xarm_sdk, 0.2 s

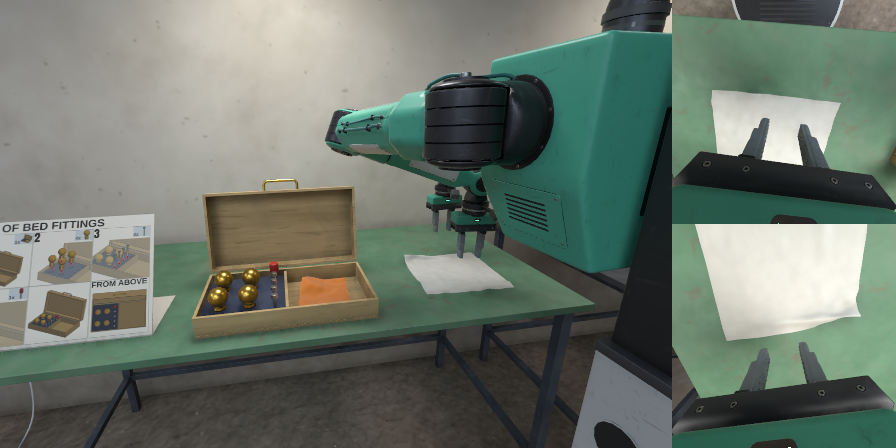R 638 -81 114, 1 -1 -100, 2 100 -1, 41. L 402 -27 117, 1 1 -100, 18 98 1, 40. Base. Camera -374 549 494, 93 -22 -30, -24 -97 -2
right.set_servo_cartesian([637.6, -81.0, 113.8, -179.5, 0.5, 178.8])
right.set_gripper_position(316)
left.set_servo_cartesian([401.9, -27.2, 116.8, 179.4, 0.5, 169.4])
left.set_gripper_position(312)
base.move(0.0, 0.0, 0.0)

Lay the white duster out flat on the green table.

right.set_servo_cartesian([635.2, -70.0, 111.7, -179.1, 0.8, 174.4])
left.set_servo_cartesian([396.9, -35.6, 114.4, 179.7, 0.8, 173.2])
